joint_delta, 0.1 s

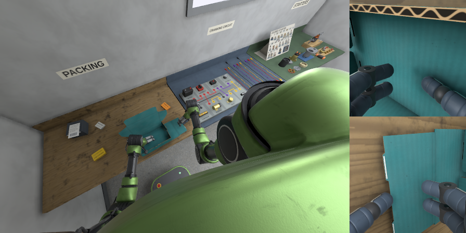R joints 21 3 86 -5 -86 -114, 445 -295 29, -4 57 -82, -5 82 57, 33, tips 0 -26 145, 12 24 147, -12 24 147. L joints -26 -5 94 -9 -83 -58, 435 -2 32, 18 -56 -81, 4 82 -57, 32, tips 0 24 145, 12 -24 146, -12 -24 146. Torso joints 781. Base. Camera 88 -35 920, 44 -24 -87, -48 -88 0

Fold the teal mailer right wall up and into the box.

R490497505501495510501t500500500i500500500m500500500 L503499491499507498526t500525502i500500500m500500500 T499 B500500500
